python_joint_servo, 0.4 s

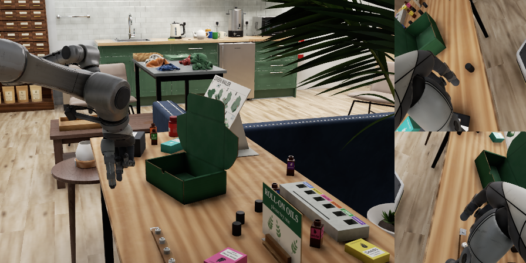R joints 45 101 -58 138 101 -46 -26, 425 -360 174, -6 -17 -98, 34 93 -17, 45, tips 12 9 132, 16 93 134, 7 47 80, -11 44 71. L joints 6 73 0 136 92 -81 -22, 424 359 173, -6 16 -98, -33 93 17, 58, tips 10 0 134, 16 -102 135, 7 -47 80, -11 -44 71. Torso joints 722. Base. Camera 330 -1430 571, 26 93 -26, 96 -27 -1
right.servo_j([0.791, 1.770, -1.016, 2.404, 1.754, -0.800, -0.454])
right.gripper.move(0.045)
right.move_thumb(0.012, 0.009, 0.132)
right.move_index(0.016, 0.093, 0.134)
right.move_middle(0.007, 0.047, 0.080)
right.move_ring(-0.011, 0.044, 0.071)
left.servo_j([0.097, 1.267, -0.007, 2.375, 1.597, -1.409, -0.388])
left.gripper.move(0.058)
left.move_thumb(0.010, 0.000, 0.134)
left.move_index(0.016, -0.102, 0.135)
left.move_middle(0.007, -0.047, 0.080)
left.move_ring(-0.011, -0.044, 0.071)
torso.move(0.722)
base.move(0.000, 0.000, 0.000)

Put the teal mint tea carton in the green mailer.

right.servo_j([0.788, 1.770, -1.018, 2.394, 1.764, -0.798, -0.469])
right.move_index(0.017, 0.092, 0.134)
right.move_ring(-0.011, 0.044, 0.072)
left.servo_j([0.110, 1.265, -0.019, 2.377, 1.593, -1.413, -0.378])
base.move(0.005, -0.019, 0.026)
